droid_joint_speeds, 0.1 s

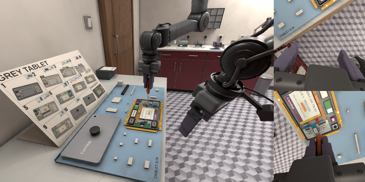R joints -13 13 -39 103 -12 -84 -17, 244 -60 123, 0 0 -100, 94 -35 0, 16. L joints -57 20 -3 122 -24 -46 -12, 109 214 138, 18 -21 -96, -77 -64 0, 94. Torso joints 727. Base. Camera 254 511 395, 7 -88 -47, -100 -8 -1

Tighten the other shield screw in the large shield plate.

[0.03, 0.02, -0.04, -0.02, -0.09, 0.01, -0.12, 0.84, 0.00, 0.00, 0.00, 0.00, 0.00, 0.00, 0.00, 0.01, 0.000, 0.000, 0.000, 0.00]
